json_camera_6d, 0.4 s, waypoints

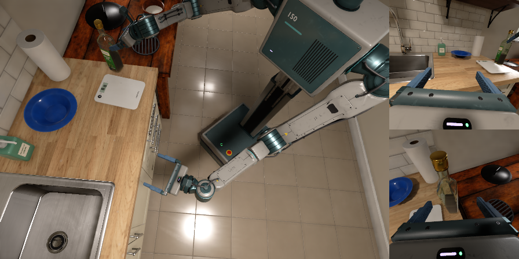R -341 -409 921, -78 -5 63, 36 -85 38, 110. L -156 157 786, -93 -35 14, 37 -85 37, 110. Camera 934, 8 -37 -92
{"right": {"position": [-0.341, -0.409, 0.921], "rotation": [-0.515, -0.517, -0.684, 0.358, -0.855, 0.376], "gripper": 0.110}, "left": {"position": [-0.156, 0.157, 0.786], "rotation": [0.009, -0.401, -0.916, 0.375, -0.848, 0.375], "gripper": 0.110}}

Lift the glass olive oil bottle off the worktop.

{"right": {"position": [-0.419, -0.396, 0.973], "rotation": [-0.513, -0.518, -0.684, 0.362, -0.854, 0.375], "gripper": 0.110}, "left": {"position": [-0.156, 0.157, 0.786], "rotation": [0.010, -0.400, -0.916, 0.375, -0.848, 0.375], "gripper": 0.110}}
